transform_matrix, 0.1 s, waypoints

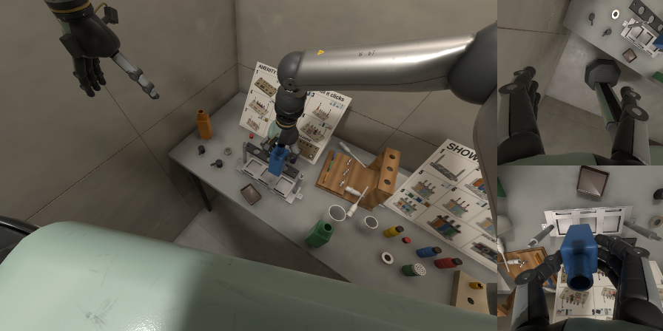R 535 -9 192, -1 -1 -100, 39 92 -1, 44, tips 0 -31 144, 23 30 146, 0 30 146, -23 31 146. L 456 385 449, 0 0 -100, 0 -100 0, 126, tips 0 76 145, 23 -74 147, 0 -74 147, -23 -74 147. Base. Head 12 57. Camera 124 16 740, 53 11 -84, 20 -98 0
right matrix: -0.920 0.393 -0.008 0.535 0.393 0.920 -0.010 -0.009 0.003 -0.012 -1.000 0.192; gripper: 0.044; thumb: 0.000 -0.031 0.144; index: 0.023 0.030 0.146; middle: 0.000 0.030 0.146; ring: -0.023 0.031 0.146
left matrix: 1.000 0.000 -0.001 0.456 0.000 -1.000 -0.001 0.385 -0.001 0.001 -1.000 0.449; gripper: 0.126; thumb: 0.000 0.076 0.145; index: 0.023 -0.074 0.147; middle: 0.000 -0.074 0.147; ring: -0.023 -0.074 0.147
base: 0.000 0.000 0.000
head: 0.202 1.000

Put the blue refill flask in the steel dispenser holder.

right matrix: -0.928 0.372 -0.003 0.539 0.372 0.928 -0.002 0.010 0.002 -0.003 -1.000 0.162; gripper: 0.030; thumb: 0.000 -0.008 0.137; index: 0.023 0.017 0.144; middle: 0.000 0.017 0.144; ring: -0.023 0.017 0.144
left matrix: 1.000 0.000 -0.001 0.456 0.000 -1.000 -0.001 0.386 -0.001 0.001 -1.000 0.449
base: 0.000 0.000 0.001
